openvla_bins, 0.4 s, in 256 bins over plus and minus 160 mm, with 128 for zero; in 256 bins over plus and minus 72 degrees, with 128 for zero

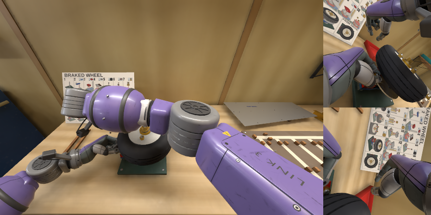R -161 33 496, 66 30 69, -63 -27 73, 8, tips 15 31 124, 15 63 125, 7 43 74, -10 41 66. L -151 157 415, 98 20 2, -10 55 -83, 0, tips 15 -40 123, 17 -57 125, 6 -45 63, -10 -44 56. Base. Head 0 34. Camera 1271, 0 -83 -56

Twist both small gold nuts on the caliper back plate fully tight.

128 128 128 128 128 128 20 128 128 128 128 128 128 128 128 128 128 128 128 128 128 128 128 128 128 0 126 148 137 124 107 137 128 128 128 128 128 128 128 128 128 128 128
